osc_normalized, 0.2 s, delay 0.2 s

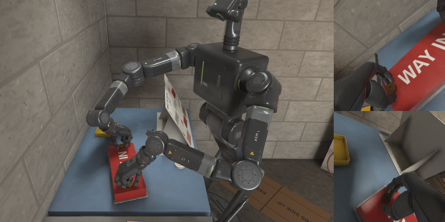R 456 -124 62, 0 0 -100, -97 -25 0, 25, tips 15 26 124, 23 67 125, 5 65 125, -10 42 56, -22 42 51. L 505 118 62, 0 1 -100, -94 35 0, 25, tips 14 -27 124, 24 -66 125, 6 -67 125, -10 -42 56, -22 -42 51. Base. Camera 707 760 750, -42 -77 -49, -88 47 3

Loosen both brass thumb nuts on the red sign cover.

[0.001, 0.003, -0.002, 0.002, -0.003, -0.578, 0.34, 0.000, 0.000, 0.000, 0.000, 0.000, 0.000, -0.001, 0.005, 0.006, 0.000, -0.002, 0.027, -0.002, -0.002, 0.018, 0.007, 0.001, 0.002, -0.006, 0.003, -0.570, 0.36, 0.000, 0.000, 0.000, 0.000, -0.009, 0.000, 0.000, -0.009, 0.000, 0.003, 0.003, 0.021, 0.004, 0.019, 0.032, 0.000, 0.000, 0.000]
